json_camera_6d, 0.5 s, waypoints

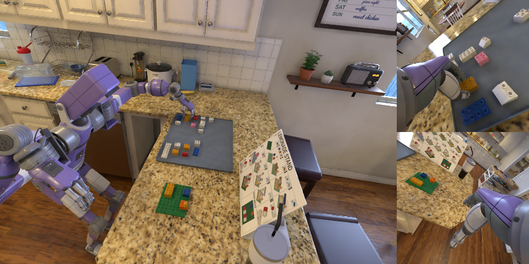R -377 190 608, -8 81 58, 96 22 -18, 96, tips 15 -12 123, 21 106 124, 4 106 125, -13 107 122. L -77 -110 1441, -8 81 58, -98 -16 8, 25, tips 15 -26 124, 22 -66 125, 6 -66 125, -10 -41 60. Base. Camera 782, 8 -81 -58
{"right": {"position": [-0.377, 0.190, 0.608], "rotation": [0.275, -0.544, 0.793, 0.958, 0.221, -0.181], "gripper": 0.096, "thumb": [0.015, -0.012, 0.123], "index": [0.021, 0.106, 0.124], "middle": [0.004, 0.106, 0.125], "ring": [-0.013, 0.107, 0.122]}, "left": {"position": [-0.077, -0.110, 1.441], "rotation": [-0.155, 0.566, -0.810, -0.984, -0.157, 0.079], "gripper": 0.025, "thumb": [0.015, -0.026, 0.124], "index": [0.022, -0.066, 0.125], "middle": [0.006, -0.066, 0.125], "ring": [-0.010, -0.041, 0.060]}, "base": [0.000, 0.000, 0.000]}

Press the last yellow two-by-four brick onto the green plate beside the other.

{"right": {"position": [-0.377, 0.190, 0.608], "rotation": [0.275, -0.544, 0.793, 0.958, 0.221, -0.181], "gripper": 0.096, "thumb": [0.015, -0.012, 0.123], "index": [0.021, 0.106, 0.124], "middle": [0.004, 0.106, 0.125], "ring": [-0.013, 0.107, 0.122]}, "left": {"position": [-0.076, -0.125, 1.425], "rotation": [-0.155, 0.566, -0.810, -0.984, -0.157, 0.079], "gripper": 0.011, "thumb": [0.019, -0.063, 0.108], "index": [0.021, -0.046, 0.118], "middle": [0.005, -0.049, 0.118], "ring": [-0.010, -0.042, 0.056]}, "base": [0.000, 0.000, 0.000]}
